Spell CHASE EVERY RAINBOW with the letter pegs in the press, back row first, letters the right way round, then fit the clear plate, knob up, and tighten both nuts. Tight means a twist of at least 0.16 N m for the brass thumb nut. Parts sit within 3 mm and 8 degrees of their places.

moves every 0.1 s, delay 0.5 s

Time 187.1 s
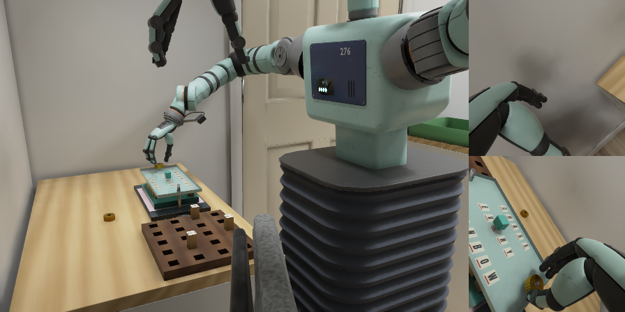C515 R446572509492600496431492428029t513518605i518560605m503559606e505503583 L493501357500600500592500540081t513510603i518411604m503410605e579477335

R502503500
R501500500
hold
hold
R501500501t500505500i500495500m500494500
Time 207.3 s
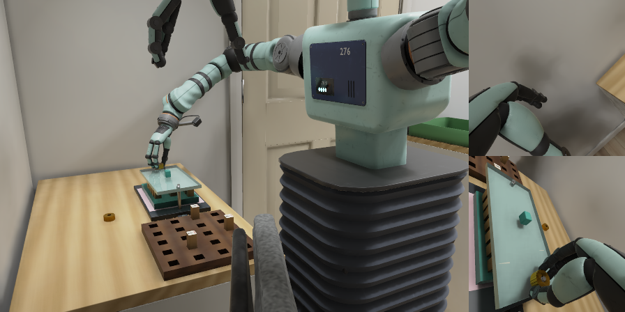C515 R446576510493600493455491411021t513524604i518558605m503557605e503501581 L493501357500600500592500540081t513510603i518411604m503410605e580477335

R500498502500505501500t509527487
hold
Rt511527487
R500498503500502500500
R500498502500510500500
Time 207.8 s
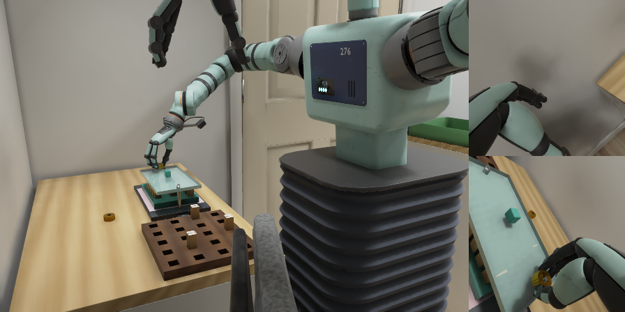C515 R446576509492600496430491429017t508527603i518556605m503558605e504502582 L493501357500600500592500540081t513510603i518411604m503410605e580477335

R500498502500517500500
R500498503500513501500t512528487i499479492
hold
Rt514528487m501487495
hold
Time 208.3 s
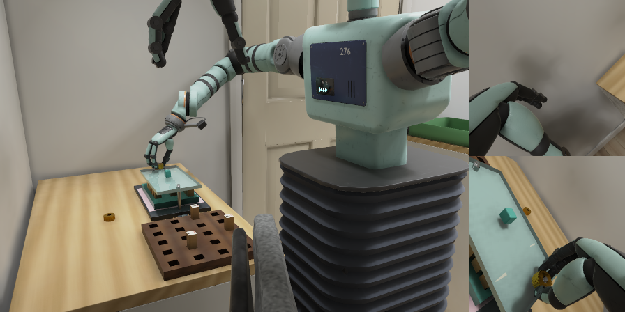C515 R446576509491600496425491434017t508527603i518555605m503557605e505503582 L493501357500600500592500540081t513510603i518411604m503410605e579477335

R500498502500503500500
R500499501500510500500t514528487i495479491
R500498501500517500500
R500498502500513500500
R500498502t516528486i495479490m500487494
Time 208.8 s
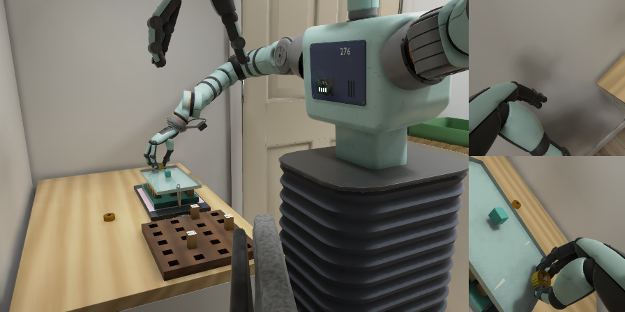C515 R446576509490599497417490445016t508527603i522554605m504558605e506508583 L493501357500600500592500540081t513510603i518411604m503410605e579477335

Rt510527486
Rt502523489m501486494
Rt494514493i494487494m501490496
Rt493503499i494493497m501495498
Rt491488505i495502501m500501500
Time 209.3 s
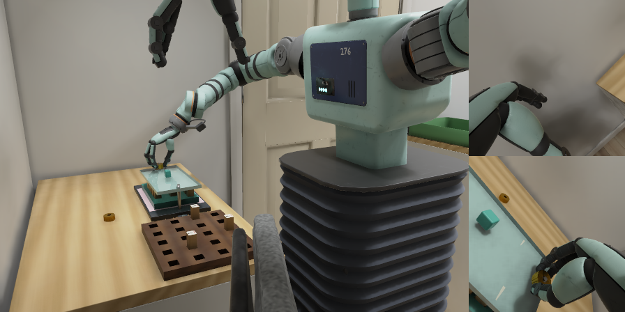C515 R446576509490600499409491459015t515527604i522553605m504558606e506513582 L493501356500600500592500540081t513510603i518411604m503410605e579477335

Rt490477507i497509501m500504500
Rt491474507i497511501m500504500
Rt489471507i497510501
Rt487469506i498506501
Rt488485502i499502501
